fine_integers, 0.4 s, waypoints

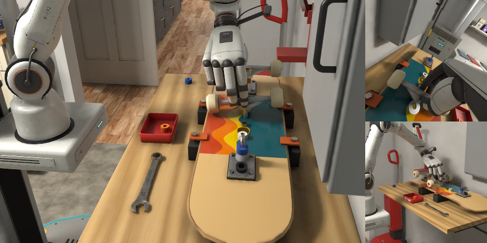R 628 36 104, 14 -13 -98, -3 -99 13, 13, tips 21 50 176, 33 84 177, 8 85 178, -14 57 88, -30 56 79. Base. Camera 647 -903 573, -16 85 -50, 99 16 -4
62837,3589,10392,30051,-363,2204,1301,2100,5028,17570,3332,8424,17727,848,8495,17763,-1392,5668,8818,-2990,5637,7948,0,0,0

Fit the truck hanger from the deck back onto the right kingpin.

62866,64,15130,30099,-334,2218,0,2356,7257,16871,3167,7450,17402,793,7454,17287,-1389,5802,8272,-2993,5772,7525,-40,-2,-1
